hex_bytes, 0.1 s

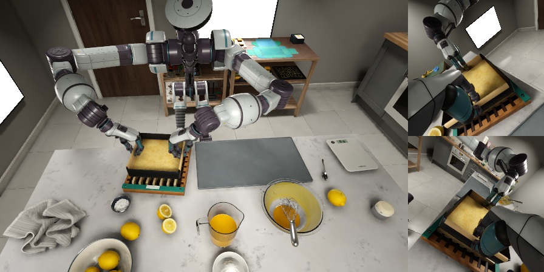R -330 797 725, 1 100 -5, 100 -1 -7, 0, tips 22 53 152, 30 70 154, 6 71 153. L -101 797 707, 0 100 -4, 100 0 -8, 0, tips 23 -48 152, 32 -65 154, 6 -66 153. Base. Camera 913, 0 70 72, 100 0 0

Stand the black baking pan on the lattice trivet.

800800800800800800FFF800800800800800800800800800800800800800800800FF8800800800800800800800800800800800800
